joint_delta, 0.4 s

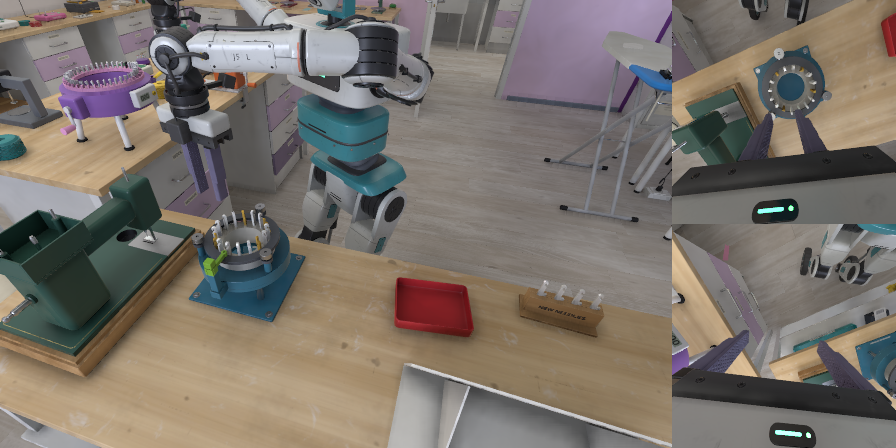R joints -16 126 25 114 -56 81 -146, 375 -332 304, 0 0 -100, 0 100 0, 128. L joints 116 25 -110 74 115 -89 64, 537 154 281, 0 0 -100, -33 94 0, 42. Torso joints 375. Base. Camera 744 759 685, -52 -57 -64, -75 66 2

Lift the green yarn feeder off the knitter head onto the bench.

R500500500499501502499500 L459490468305491483441500 T499 B500500500
